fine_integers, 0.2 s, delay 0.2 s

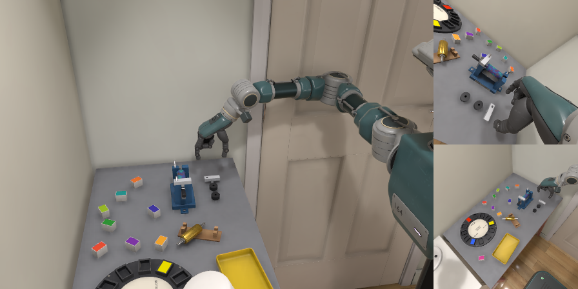R 489 -427 969, 0 -1 -100, 100 2 0, 45, tips 15 6 124, 14 88 125, 7 44 74, -10 41 66, -22 40 59. Base. Camera 618 596 1610, -12 -85 -50, -99 14 1
48920,-42745,96860,21965,22378,-30,4471,1462,591,12408,1437,8768,12548,653,4358,7368,-1023,4075,6571,-2181,3960,5880,0,0,0

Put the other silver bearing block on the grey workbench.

54182,-37008,99957,21977,22415,-54,4494,1459,537,12408,1537,8768,12548,654,4359,7379,-1024,3976,6602,-2155,3964,5884,0,2,3
